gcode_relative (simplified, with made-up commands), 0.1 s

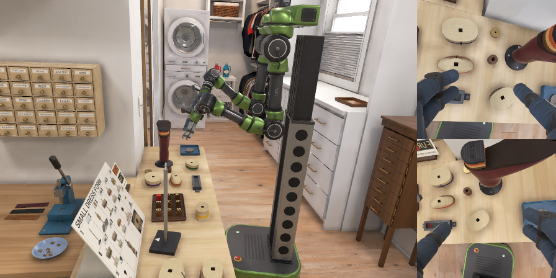R 471 -49 337, 43 19 -88, 22 -97 -10, 89, tips 0 -54 146, 12 52 146, -12 53 147. L 492 159 267, 45 -7 -89, 23 -95 19, 67, tips 0 43 145, 12 -42 147, -12 -42 147. Base. Camera 254 1651 770, 7 -94 -33, -99 -9 5

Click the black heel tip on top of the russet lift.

M2
